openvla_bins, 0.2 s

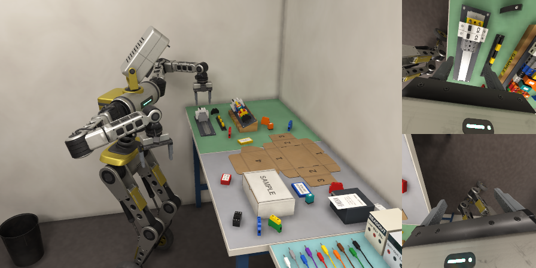R -182 109 1439, 4 90 44, -89 23 -39, 110. L 13 -198 2120, 4 90 43, 99 -10 11, 69. Base. Camera 896, -4 -90 -44

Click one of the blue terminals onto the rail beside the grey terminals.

128 128 128 128 128 128 255 128 128 128 128 128 128 159 146 128 121
